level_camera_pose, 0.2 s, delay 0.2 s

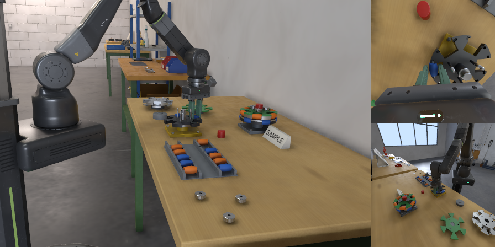R 48 333 1294, 0 100 0, -72 0 -69, 26. Base. Camera 388, 1 27 96, 100 -3 0
R512583573500600500428500431026 B500500500

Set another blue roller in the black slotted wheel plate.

R512580573
